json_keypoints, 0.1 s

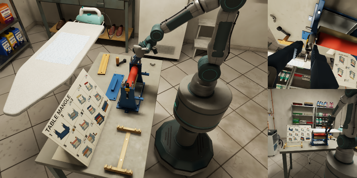R 484 -7 207, 50 0 -87, 1 100 0, 30. Base. Camera 320 943 919, 12 -70 -71, -98 -19 2
{"arm": {"points": [424.4, -6.6, 311.4, 483.7, -32.0, 207.2, 484.4, 18.1, 207.4]}, "base": [0.0, 0.0, 0.000]}

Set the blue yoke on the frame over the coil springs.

{"arm": {"points": [421.1, -6.4, 316.8, 480.4, -31.9, 212.6, 481.1, 18.3, 212.8]}, "base": [0.0, -0.2, 0.000]}
